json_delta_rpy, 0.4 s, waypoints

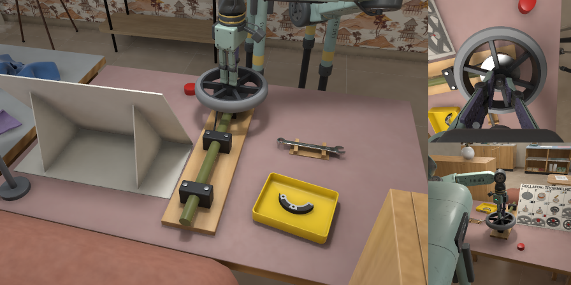R 558 -297 947, 0 0 -100, -85 53 0, 21. Base. Camera 1403 -389 1459, -75 4 -66, 7 100 -3

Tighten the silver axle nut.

{"arm": {"position": {"x": -0.3, "y": -0.4, "z": -0.3}, "rotation": {"roll": 0.0, "pitch": 0.1, "yaw": 0.1}, "grip": 0.00}, "base": {"forward": -0.1, "left": 0.0, "turn_left": 0.0}}
